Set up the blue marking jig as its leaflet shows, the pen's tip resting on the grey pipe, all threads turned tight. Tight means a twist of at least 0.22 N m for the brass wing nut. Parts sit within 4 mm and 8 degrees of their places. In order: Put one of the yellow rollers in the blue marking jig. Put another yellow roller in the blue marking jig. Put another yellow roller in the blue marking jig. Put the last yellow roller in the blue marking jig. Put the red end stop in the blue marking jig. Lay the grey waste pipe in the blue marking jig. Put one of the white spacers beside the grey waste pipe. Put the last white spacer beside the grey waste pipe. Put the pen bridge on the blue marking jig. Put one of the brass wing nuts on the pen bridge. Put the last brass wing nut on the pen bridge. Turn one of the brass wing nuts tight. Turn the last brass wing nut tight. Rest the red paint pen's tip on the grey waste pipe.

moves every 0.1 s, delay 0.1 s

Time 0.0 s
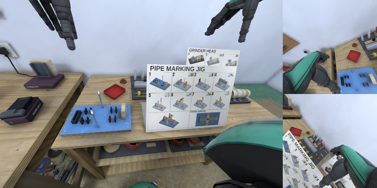C541 R575509348500600499454500589096t515488623i521606624m504606625r487607622l472604602e618518275 L454517322500600500545500411096t515512623i521394624m504394625r487393622l472396602e409497242 E473532

hold
R500498499 L500498499
R500493499e500497502 L500493499e500502504
R501487498e501491502 L501486498e501500506
R501481498501500500500e501484500 L501480499501500500500e502494505
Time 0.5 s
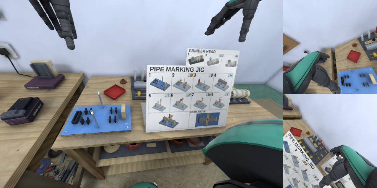C540 R574509348500600499454500589096t515488623i521606624m504606625r487607622l472604602e618519276 L454517323500600500545500411096t515512623i521394624m504394625r487393622l472396602e408500244 E473532

R501476498e501476497 L501477498e504491504
R500472499e500468494 L500473498e506489504
R500476500e501471494 L500477500e505488503
R499479501e502475496 L499479501e505486501
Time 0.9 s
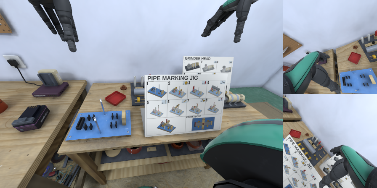C538 R573508352500600500454500589096t515488623i521606624m504606625r487607622l472604602e616519279 L452516326500600501545501411096t515512623i521394624m504394625r487393622l472396602e408505249 E473532

R499479501e502476496 L500480501e504484500
R500478500e502474496 L500479500e504483500
R500477500e501473495 L500477499e505483500
R500480500e501476496 L500480499e504485500
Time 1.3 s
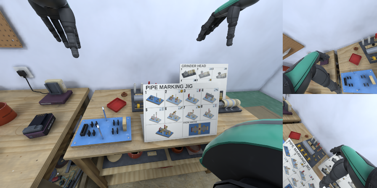C537 R571510355500600500454500589096t515488623i521606624m504606625r487607622l472604602e615519280 L450518329500600500546500411096t515512623i521394624m504394625r487393622l472396602e408509252 E473532

R500482500e501479497 L499482500e503486500
R499481501e501478497 L499482501e504486501
R499480501e501476497 L500480501e504485501
R500480500e501476497 L500480500e504484501
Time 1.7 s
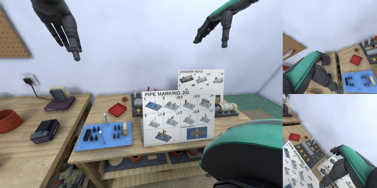C535 R569511359500600500454500589096t515488623i521606624m504606625r487607622l472604602e613516281 L448519332500600500546500411096t515512623i521394624m504394625r487393622l472396602e409512255 E473532

R500479500e501476498 L500480500e504484501
R500478500e500476498 L500479500e504484501
R500479500e500477498 L499480500e504485502
R499482501e501480499 L499483501e503487502
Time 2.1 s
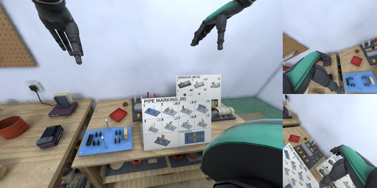C534 R568512361500600500454500589096t515488623i521606624m504606625r487607622l472604602e612516283 L447520334499600500546501411096t515512623i521394624m504394625r487393622l472396602e409515257 E473532

R499481501e501478500 L500482501e504486502
R499480501e500477500 L500480501499500500500e505486503
R500482500e501480500 L499482500e504489504
R500486500500500500500e502486502 L500487500e502492503
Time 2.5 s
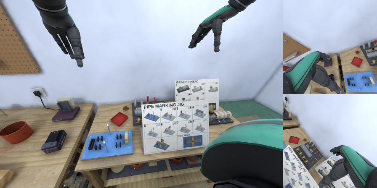C533 R567513363500600500454500589096t515488623i521606624m504606625r487607622l472604602e612516284 L446521336500600500546500411096t515512623i521394624m504394625r487393622l472396602e410519260 E473532

R500492501e501493503 L500493500e502498504
Le502504503
hold
hold
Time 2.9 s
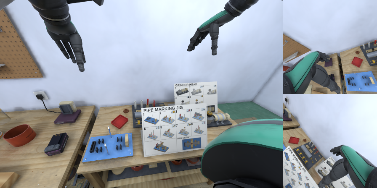C533 R566515364500600500454500589096t515488623i521606624m504606625r487607622l472604602e612518285 L446524337500600499546500411096t515512623i521394624m504394625r487393622l472396602e410522262 E473532

R500498499
hold
E493504
E470516
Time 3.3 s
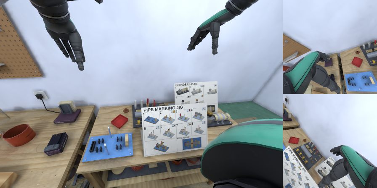C533 R566515364500600500453500588096t515488623i521606624m504606625r487607622l472604602e612517286 L445523337500600499546500411096t515512623i521394624m504394625r487393622l472396602e410522262 E473532

E439532
E412547
E403552
E417544
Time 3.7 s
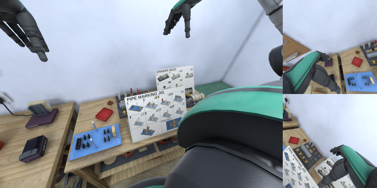C542 R523511378500600500429500571096t515488623i521606624m504606625r487607622l472604602e590514317 L416520317500600499570500429096t515512623i521394624m504394625r487393622l472396602e404518235 E455541

hold
hold
L500499500
hold
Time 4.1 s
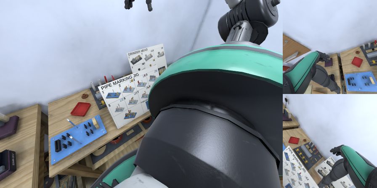C547 R496509381500600500418500557096t515488623i521606624m504606625r487607622l472604602e573512332 L401518302500600499581500442096t515512623i521394624m504394625r487393622l472396602e404516219 E445547

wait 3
B500500501
B499499506
B498498515
B497496525
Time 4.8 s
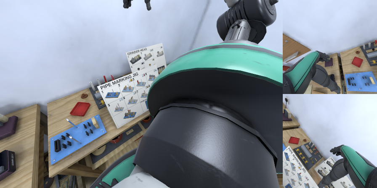C547 R495509381500600500418500557096t515488623i521606624m504606625r487607622l472604602e572512333 L401517301500600499582500442096t515512623i521394624m504394625r487393622l472396602e405516218 E445547

B496495534
B494493543
B493492552
B492490559
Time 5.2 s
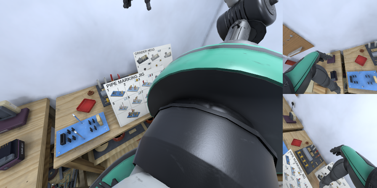C547 R495509381500600500418500557096t515488623i521606624m504606625r487607622l472604602e571512334 L401517301500600499582500442096t515512623i521394624m504394625r487393622l472396602e405516217 E445547

B492489566
B491488572
B490488577
B490487581
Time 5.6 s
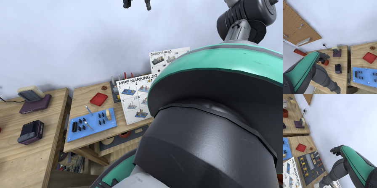C547 R495509381500600500418500557096t515488623i521606624m504606625r487607622l472604602e570512335 L401517301500600499582500442096t515512623i521394624m504394625r487393622l472396602e405516216 E445547

B490487584
B490486585
B489486585
B489486584
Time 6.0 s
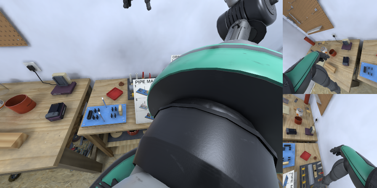C547 R495509381500600500418500557096t515488623i521606624m504606625r487607622l472604602e570512335 L401517301500600499582500442096t515512623i521394624m504394625r487393622l472396602e406516216 E445547

B490487582
B490487579
B491488574
B491489569
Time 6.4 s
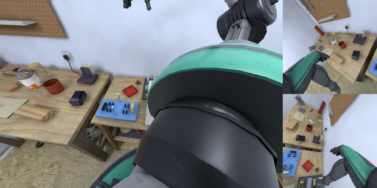C547 R495509381500600500418500557096t515488623i521606624m504606625r487607622l472604602e572512332 L401517301500600499582500442096t515512623i521394624m504394625r487393622l472396602e404516219 E445547

B492490563
B493491556
B494493547
B495494538
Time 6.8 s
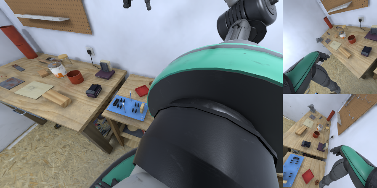C547 R495509381500600500418500557096t515488623i521606624m504606625r487607622l472604602e571512334 L401517301500600499582500442096t515512623i521394624m504394625r487393622l472396602e405516217 E445547

B496495529
B498497520
B499499510
hold
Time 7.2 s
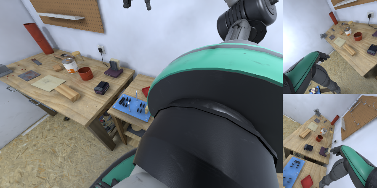C547 R495509381500600500418500557096t515488623i521606624m504606625r487607622l472604602e572512332 L401517301500600499582500442096t515512623i521394624m504394625r487393622l472396602e404516218 E445547

hold
hold
hold
E504499
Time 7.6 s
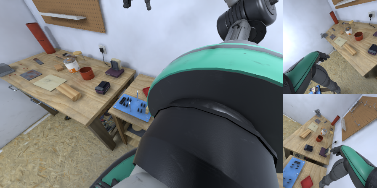C547 R495509381500600500418500557096t515488623i521606624m504606625r487607622l472604602e572512332 L401517301500600499582500442096t515512623i521394624m504394625r487393622l472396602e404516219 E445547

E523492
E553481
E580471
E590468
